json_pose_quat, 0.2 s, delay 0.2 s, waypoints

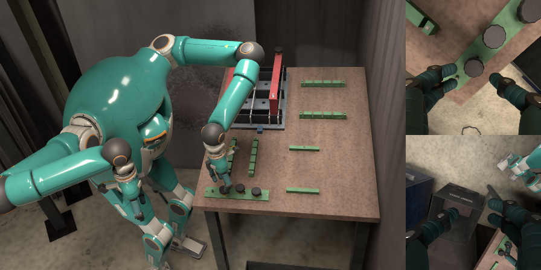R 310 -322 259, 0 0 -100, -68 73 0, 39, tips 0 -29 146, 12 27 147, -12 27 147. L 388 -19 67, 1 0 -100, 86 -52 0, 43, tips 0 30 145, 12 -30 146, -12 -30 146. Base. Camera 975 -824 1267, -44 57 -69, 86 49 -14
{"right": {"position": [0.310, -0.322, 0.259], "rotation": [0.000, -0.365, 0.931, -0.002], "gripper": 0.039, "thumb": [0.000, -0.029, 0.146], "index": [0.012, 0.027, 0.147], "middle": [-0.012, 0.027, 0.147]}, "left": {"position": [0.388, -0.019, 0.067], "rotation": [0.001, 0.871, 0.491, 0.003], "gripper": 0.043, "thumb": [0.000, 0.030, 0.145], "index": [0.012, -0.030, 0.146], "middle": [-0.012, -0.030, 0.146]}, "base": [0.000, 0.000, 0.000]}

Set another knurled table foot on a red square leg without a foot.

{"right": {"position": [0.309, -0.322, 0.258], "index": [0.012, 0.028, 0.147], "middle": [-0.012, 0.028, 0.147]}, "left": {"position": [0.391, -0.018, 0.056], "rotation": [0.002, 0.871, 0.491, 0.003], "index": [0.012, -0.030, 0.147], "middle": [-0.012, -0.030, 0.147]}, "base": [0.000, 0.000, -0.001]}
